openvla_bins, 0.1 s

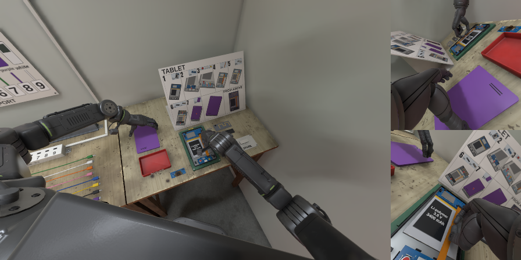R 41 67 716, -9 55 83, -27 -82 51, 0, tips 14 30 90, 15 47 92, 5 38 53, -9 35 47, -18 35 43. L -247 11 733, 1 60 80, -93 29 -21, 81, tips 12 24 96, 18 -102 96, 3 -103 97, -10 -103 94, -24 -99 77. Base. Head 13 54. Camera 641, 0 -58 -81

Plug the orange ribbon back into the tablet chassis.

128 129 129 128 128 128 1 128 128 128 128 128 128 128 128 128 128 128 128 128 128 128 128 128 128 128 128 128 255 128 128 128 128 128 128 128 128 128 128 128 128 128 128 128 128 128 128 128 128
